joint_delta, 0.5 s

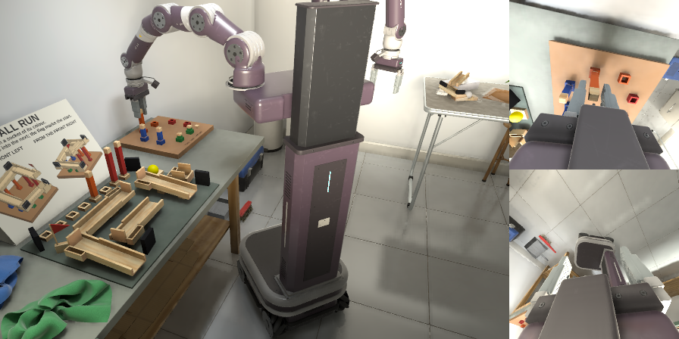R joints 83 8 28 129 -1 15 -14, 88 -435 220, 0 0 -100, -93 -36 0, 94. L joints 37 60 19 55 -1 45 8, 472 504 115, 0 1 -100, 71 -70 -1, 31. Torso joints 727. Base. Camera -1008 606 690, 79 -33 -52, -39 -92 0

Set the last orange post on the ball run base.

R500500500500500500499500 L501470501518500511499499 B500500500
